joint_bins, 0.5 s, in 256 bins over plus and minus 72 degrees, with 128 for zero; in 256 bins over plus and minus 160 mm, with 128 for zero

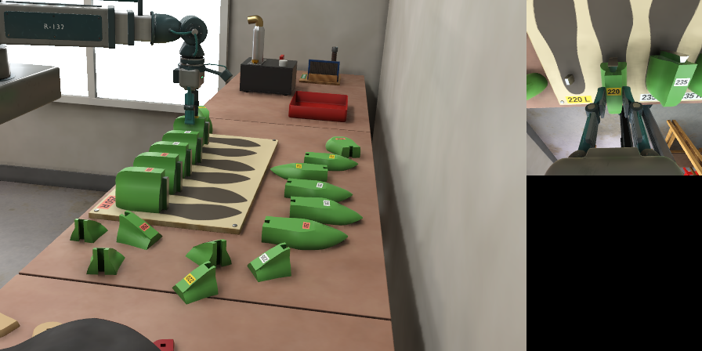R joints -22 89 26 26 0 -89 22, 525 192 100, 0 0 -100, 0 -100 0, 25. Torso joints 623. Camera 907 -1310 493, -11 94 -33, 99 14 5

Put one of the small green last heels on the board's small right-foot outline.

128 125 128 128 128 131 128 0 128
